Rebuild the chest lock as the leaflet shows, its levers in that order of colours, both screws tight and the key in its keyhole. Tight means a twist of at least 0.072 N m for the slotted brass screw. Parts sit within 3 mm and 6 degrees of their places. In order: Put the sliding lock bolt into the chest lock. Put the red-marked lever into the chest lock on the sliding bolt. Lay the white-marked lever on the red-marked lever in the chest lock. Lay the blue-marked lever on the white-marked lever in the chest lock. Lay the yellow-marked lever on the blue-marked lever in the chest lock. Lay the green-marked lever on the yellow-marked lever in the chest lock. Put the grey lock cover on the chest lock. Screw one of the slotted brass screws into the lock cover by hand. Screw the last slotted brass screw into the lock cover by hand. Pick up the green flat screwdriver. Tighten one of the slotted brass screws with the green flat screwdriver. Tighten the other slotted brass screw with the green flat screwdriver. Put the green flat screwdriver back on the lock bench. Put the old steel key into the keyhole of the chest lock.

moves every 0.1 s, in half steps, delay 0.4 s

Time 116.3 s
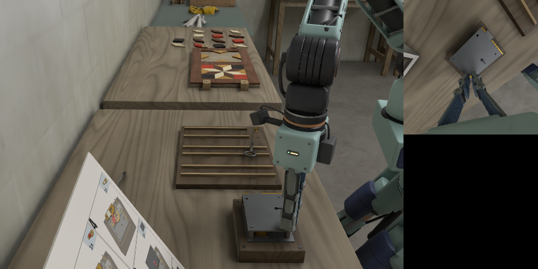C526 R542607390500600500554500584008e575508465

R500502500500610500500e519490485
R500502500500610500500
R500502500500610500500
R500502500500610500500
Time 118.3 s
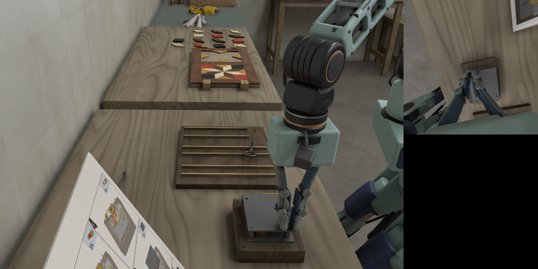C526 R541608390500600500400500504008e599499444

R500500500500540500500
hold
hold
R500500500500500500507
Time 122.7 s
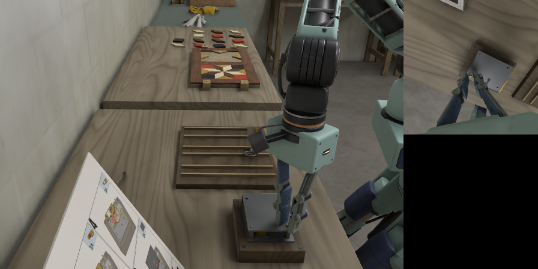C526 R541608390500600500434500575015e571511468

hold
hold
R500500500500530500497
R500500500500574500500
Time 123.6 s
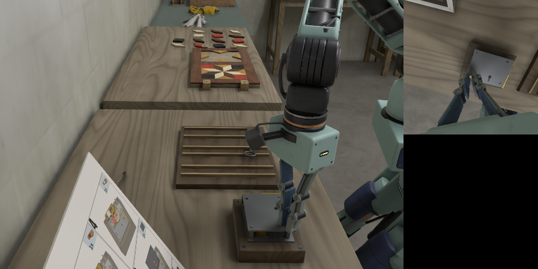C526 R542608390500600500456500590008e573510467

R500498500500610500500
R500498500500610500500
R500498500500610500500
R500498500500610502500
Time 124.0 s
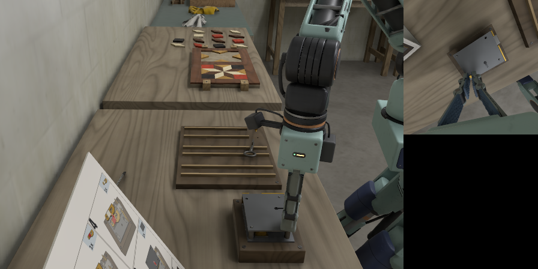C526 R542608390500600500537500593008e578506463

R500498500500610502500
R500498500500608500500
R500498500498610500500
R500498500498610500500
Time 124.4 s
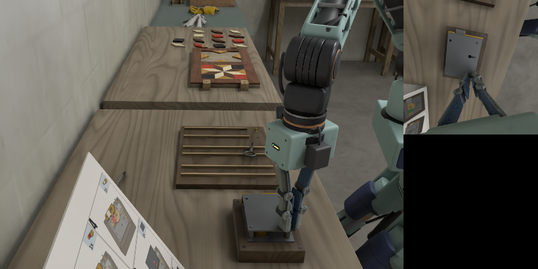C526 R542608390501600500594499534008e583503459

R500498500500608500500
R500498500500610500500
R500498500500610500500
R500498500500608500500
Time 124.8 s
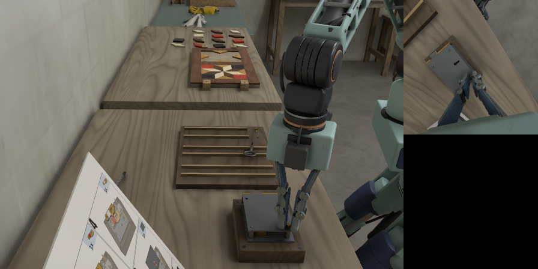C526 R542608390500600500588500453008e588501454

R500498500500612500500
R500498500500612500500
R500498500500610502500
R500498500500608502500
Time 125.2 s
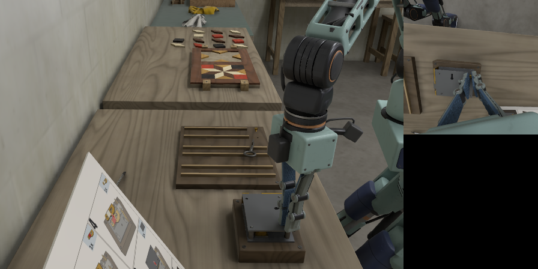C526 R542608390500600500525500403008e593500450

R500498500498610500500
R500498500498610500500
R500498500500610500500
R500498500500610500500
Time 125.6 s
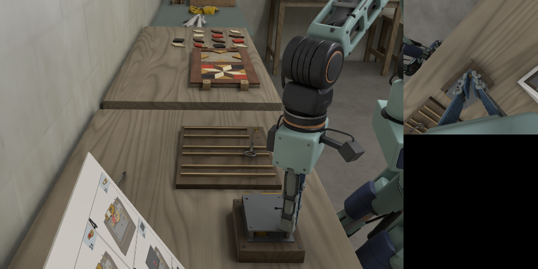C526 R542608390500600500445501417008e597499446

R500498500500610500500
R500498500500610502500
R500498500500608502500
R500498500500580500500
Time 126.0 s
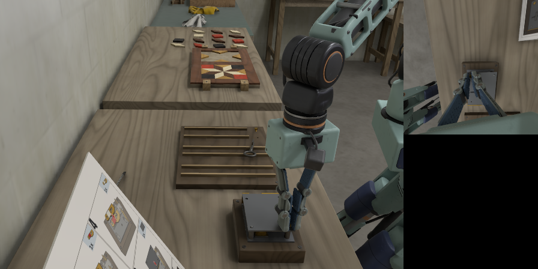C526 R541608390501600500401501485008e601500441

R500498500500538500500
hold
hold
hold
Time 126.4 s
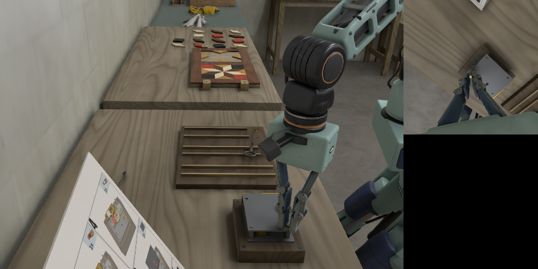C526 R541608390500600500422500563008e606501437

hold
R500496500
hold
hold
R500496500500500500507
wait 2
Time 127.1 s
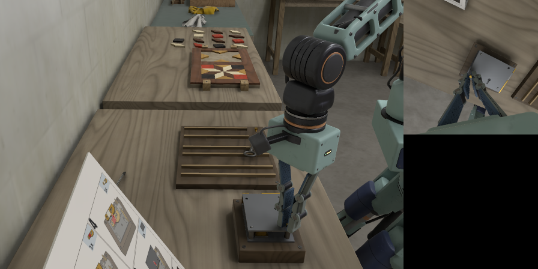C526 R541608390500600500434500575008e607501436

hold
R502502502500490500500
R502500502500450500500
R500500500500410500500
R498500500502392500500
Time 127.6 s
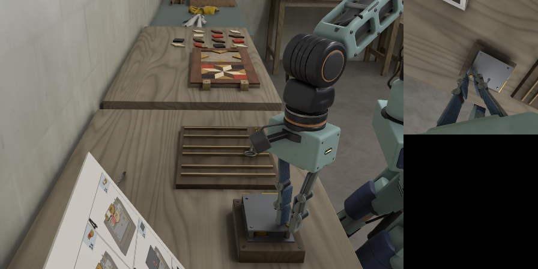C526 R541607390500600500434500575015e607501436

R500500500502390500500
R500500500500390500500
R500500500500390500500
R500500500500388500500
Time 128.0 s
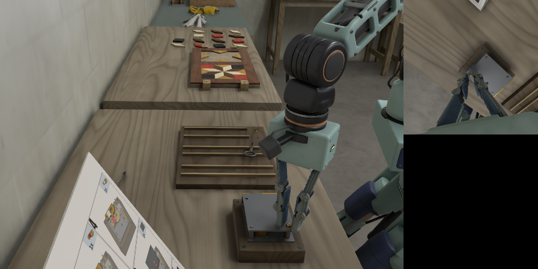C526 R542607390500600500417500556015e605500438

R500500500500390500500
R500500502502390500500
R500500500502392500500
R500500500500390500500
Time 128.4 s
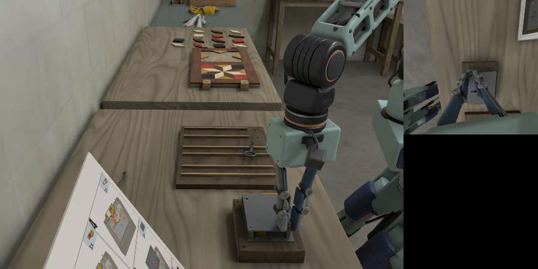C526 R541607390500600500406500465015e601499443

R498500500500390500500
R500500500502390500500
R500500500502392500500
R500500500502390500500
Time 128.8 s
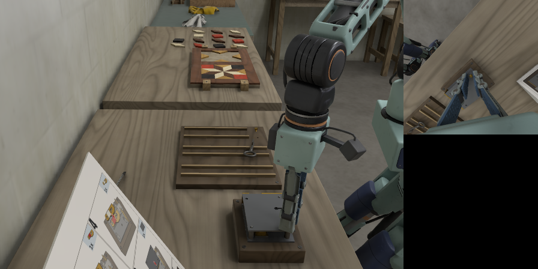C526 R542607390500600500463500407015e596499447

R500500502502388500500
R500500500500390500500
R500500500500392500500
R500500500502390500500
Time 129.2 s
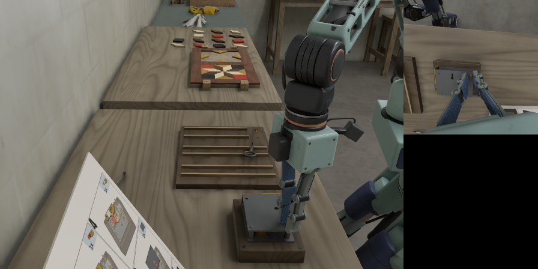C526 R542607390500600500543500410015e592499451

R500502500502388500500
R498502500502390500500
R500500500500390500500
R500500500500390500500
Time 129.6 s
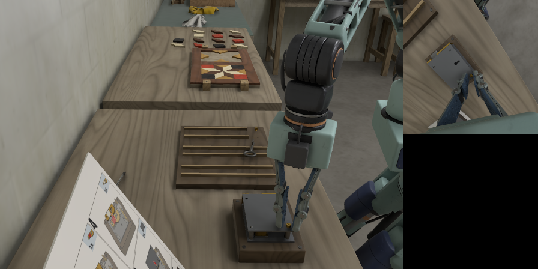C526 R542607390500600500596500472015e588501456

R500500500502390500500
R500500500502388500500
R500500500500390500500
R500500500500392500500
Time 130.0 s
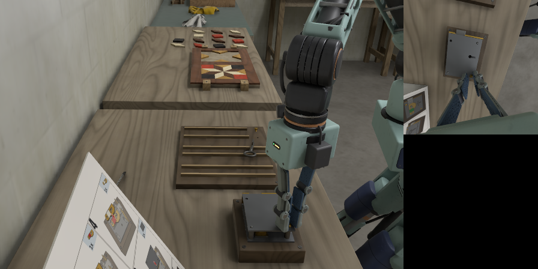C526 R542607390500600500585500553015e583503460

R500502500502390500500
R500502500502390500500
R500500500500402500500
R500500500500440500500
